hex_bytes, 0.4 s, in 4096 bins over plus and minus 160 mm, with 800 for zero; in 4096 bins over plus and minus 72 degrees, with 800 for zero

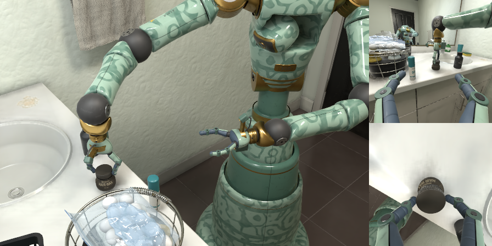R -190 598 650, 0 100 0, -99 0 15, 38, tips 0 -24 95, 0 25 96. L 54 538 679, -97 -2 -25, -25 3 97, 70, tips 0 41 96, 0 -40 97. Camera 644, 0 58 82, 100 0 0

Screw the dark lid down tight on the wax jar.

8047FE56F8008008004EF80079781180085981080080080080080080027D800800800800800800
